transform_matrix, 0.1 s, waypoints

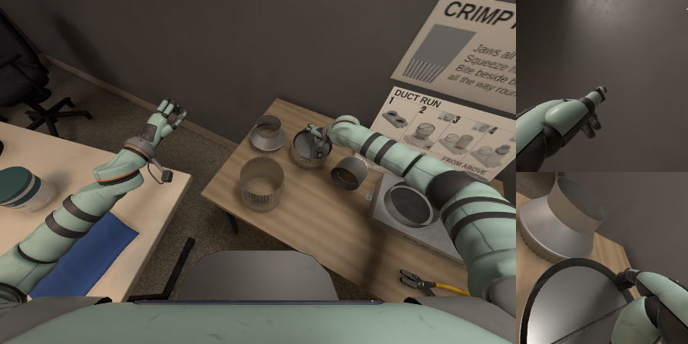R 589 -216 76, -1 0 -100, 96 29 0, 81, tips 12 -26 92, 17 109 91, 3 107 92. L 491 218 299, 76 -26 -59, -56 19 -80, 0, tips 54 -80 67, 19 -67 88, 4 -71 93. Base. Head 0 54. Camera 106 0 680, 51 0 -86, 0 -100 0
right matrix: -0.293 0.956 -0.006 0.589 0.956 0.293 0.002 -0.216 0.004 -0.005 -1.000 0.076; gripper: 0.081; thumb: 0.012 -0.026 0.092; index: 0.017 0.109 0.091; middle: 0.003 0.107 0.092
left matrix: -0.323 -0.561 0.762 0.491 -0.946 0.194 -0.258 0.218 -0.003 -0.805 -0.594 0.299; gripper: 0.000; thumb: 0.054 -0.080 0.067; index: 0.019 -0.067 0.088; middle: 0.004 -0.071 0.093
base: 0.000 0.000 0.000
head: 0.001 0.951

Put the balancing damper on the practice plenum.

right matrix: -0.293 0.956 -0.006 0.589 0.956 0.293 0.002 -0.216 0.003 -0.006 -1.000 0.078; thumb: 0.014 -0.038 0.082; index: 0.017 0.111 0.089; middle: 0.003 0.118 0.087
left matrix: -0.323 -0.561 0.762 0.491 -0.946 0.195 -0.258 0.218 -0.004 -0.805 -0.594 0.299; thumb: 0.054 -0.081 0.067; index: 0.019 -0.068 0.088; middle: 0.004 -0.070 0.093
base: 0.001 0.001 0.001
